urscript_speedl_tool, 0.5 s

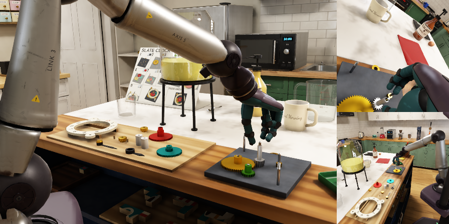R 213 266 759, 5 100 2, 87 -5 49, 28, tips 15 25 124, 24 69 125, 6 68 125, -10 40 63, -21 39 56. Base. Camera 359, -1 25 97, 100 3 0

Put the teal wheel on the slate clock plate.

speedl(in_tool([0.156, -0.088, -0.046, -0.02, 0.02, -0.35]), a=5)
rq_move(177)
set_thumb([0.000, 0.000, 0.000])
set_index([0.000, 0.000, 0.000])
set_middle([0.000, 0.000, 0.000])
set_ring([0.000, 0.000, 0.002])
set_little([-0.001, 0.000, 0.003])
set_base([0.000, 0.000, 0.000])
